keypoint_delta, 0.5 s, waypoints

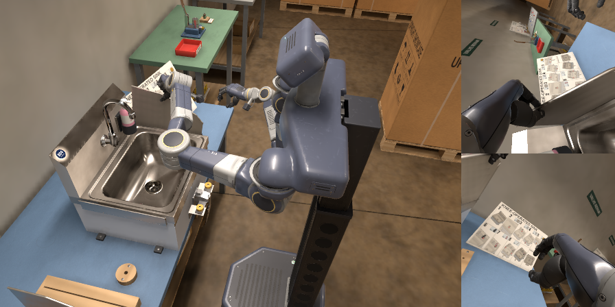R -13 929 1319, -48 82 31, -69 -57 45, 30, tips 15 24 124, 24 69 125, 7 69 125, -10 40 66, -21 39 59. L -260 802 1162, -59 79 15, -10 11 -99, 0, tips 15 -40 124, 17 -51 125, 6 -45 63, -10 -43 56, -22 -42 51. Base. Camera 1927, 1 69 72, 100 -2 0

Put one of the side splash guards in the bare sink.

R500500500504502498498497502t500500500i500500500r500500499l499500500 L489511500504503498504503498t510460476i508535479m500500500r500500499l501501501 B500500500
